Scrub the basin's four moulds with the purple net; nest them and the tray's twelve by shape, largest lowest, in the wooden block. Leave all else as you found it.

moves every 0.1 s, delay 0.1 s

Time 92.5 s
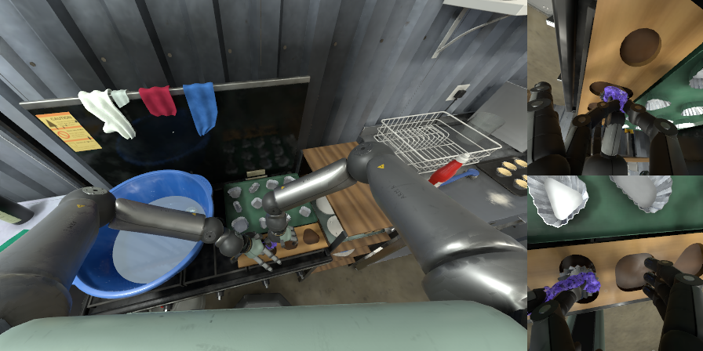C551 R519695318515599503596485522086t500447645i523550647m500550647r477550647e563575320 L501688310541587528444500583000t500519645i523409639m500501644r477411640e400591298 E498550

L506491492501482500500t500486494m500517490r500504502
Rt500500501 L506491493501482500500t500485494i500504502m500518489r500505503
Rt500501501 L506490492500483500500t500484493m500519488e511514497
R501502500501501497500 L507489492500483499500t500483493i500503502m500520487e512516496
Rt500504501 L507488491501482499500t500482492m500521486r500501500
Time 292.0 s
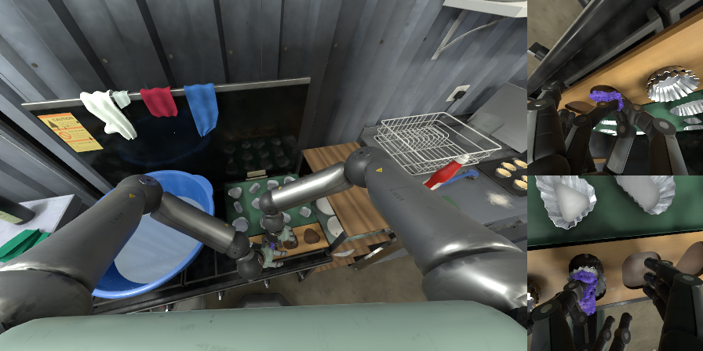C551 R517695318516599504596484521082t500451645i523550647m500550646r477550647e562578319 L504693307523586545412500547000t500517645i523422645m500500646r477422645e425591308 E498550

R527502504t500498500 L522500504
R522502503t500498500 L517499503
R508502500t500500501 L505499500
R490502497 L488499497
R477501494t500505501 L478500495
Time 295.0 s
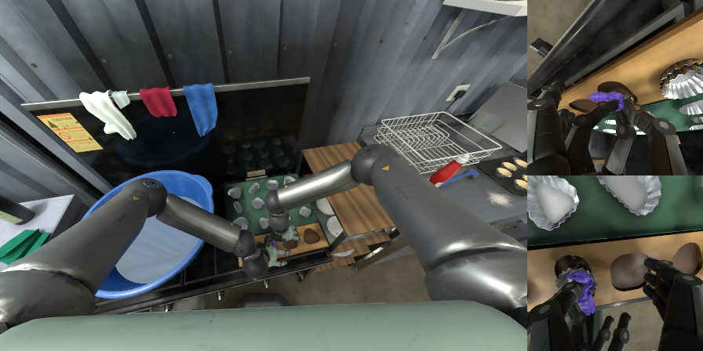C551 R520695319516599504597484520084t500448645i523550647m500550646r477550647e565576319 L506693308523587544412500547000t500517645i523422645m500500646r477422645e426593307 E498550

hold
R500502499
Rt500497500
R501502499t500497500 L500499499
Rt500497500
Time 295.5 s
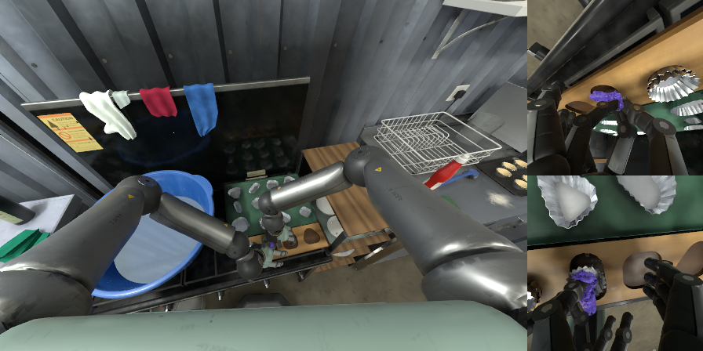C551 R516695318516599504596484521083t500450645i523550647m500550646r477550647e561577319 L503693307523586545412500547000t500517645i523422645m500500646r477422645e423591308 E498550

Rt500496500
R501502499 L500500500
R512502501t500496500 L510500502e508502500
R525502504t500496500 L521499504e516507499
R523502504t500497500 L519499503e513507499
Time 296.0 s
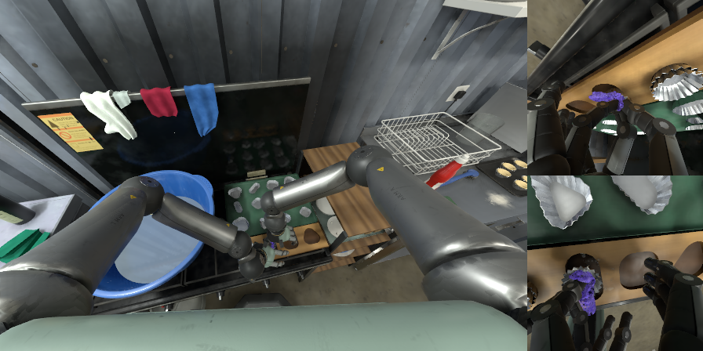C551 R521696319516599504597484521087t500445645i523550647m500550646r477550647e566576319 L508694308523586545412500547000t500517645i523422645m500500646r477422645e427593308 E498550

Le505503500
R493502497t500503500 L491499498
R478502494t500505501 L479499495
R479502494t500504501 L481500495
Rt500502501
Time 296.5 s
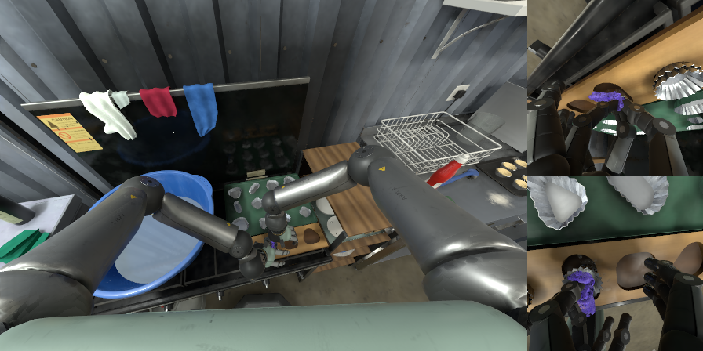C551 R517695318516599504596484521084t500449645i523550647m500550646r477550647e562577319 L504693307523586544412500547000t500517645i523422645m500500646r477422645e424591308 E498550

R510502501 L508499501
R525502504t500498500 L521499504
R524502503 L519500503
hold
R493502497 L491499498e496494502
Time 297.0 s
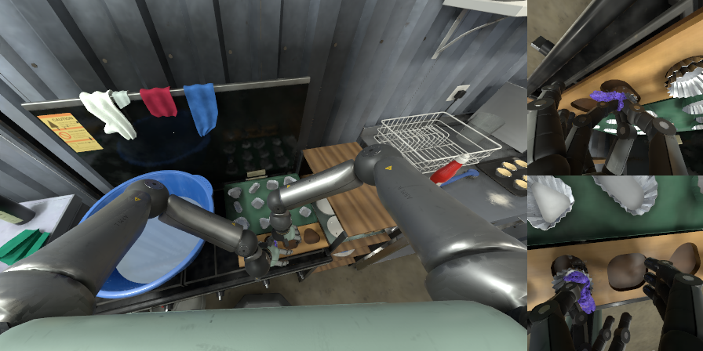C551 R523695319515599504597485521088t500444645i523550647m500550646r477550647e567576319 L509694308523587544412500547000t500517645i523422645m500500646r477422645e427594307 E498550

R478502494t500505501 L479499495e488488504
R479502494t500504501 L481499496e489490503
hold
R510502501 L508499501
R526502504t500497500 L522500504
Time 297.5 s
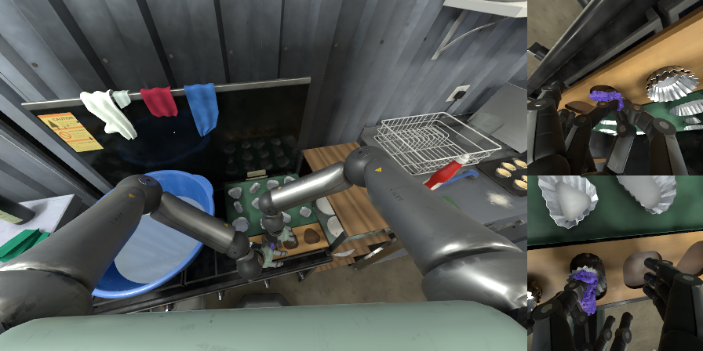C551 R518695318516599504596484521082t500450645i523550647m500550646r477550647e563577319 L505693308523586545412500547000t500517645i523422645m500500646r477422645e425591308 E498550

R525502504 L520500503
R513502501
R493502497 L491499498
R478502494 L478499495
R479502494t500504501 L480499495e489489503
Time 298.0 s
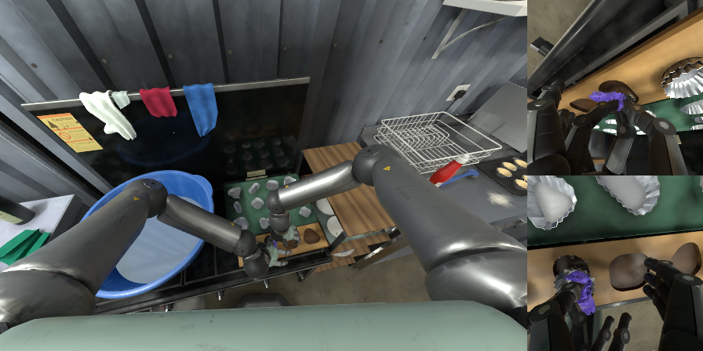C551 R520695319515599504597484520085t500447645i523550647m500550646r477550647e566576319 L506693308523587544412500547000t500517645i523422645m500500646r477422645e426593307 E498550

hold
R510502501 L509500501
R526502504t500497500 L522500504
R525502504 L519499503
R512502501
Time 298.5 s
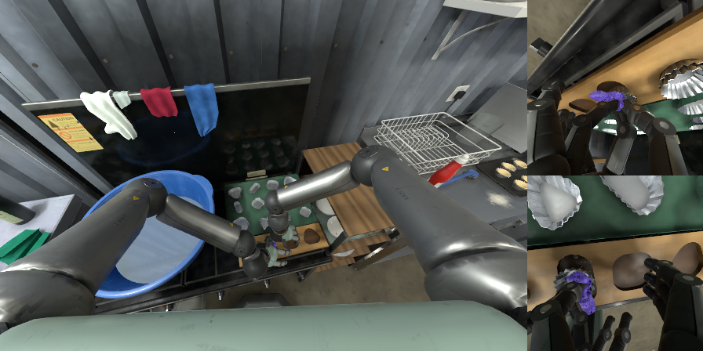C551 R523695319516599504597484521086t500447645i523550647m500550646r477550647e566577319 L509694308523586545412500547000t500517645i523422645m500500646r477422645e427593308 E498550

R493502497 L491500498
R478502494 L479500495
R479502494t500503501 L481499496e490489504
hold
R510502501 L509499501
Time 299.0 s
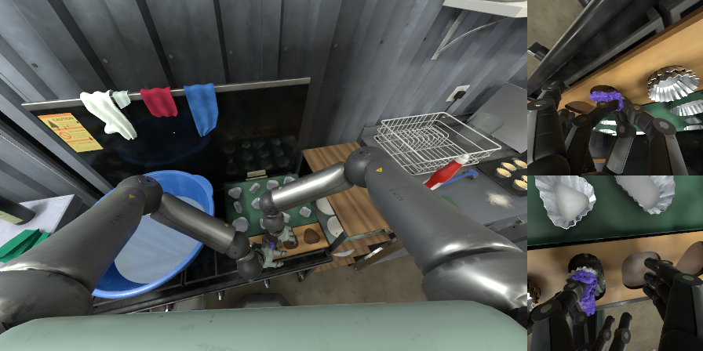C551 R517695318516599504596484521082t500451645i523550647m500550646r477550647e562577319 L504694307523586545412500547000t500517645i523422645m500500646r477422645e424591308 E498550

R526502504t500497500 L522500504
R524502503 L519500503
hold
R493502498 L491499498
R478502495t500505501 L479499495
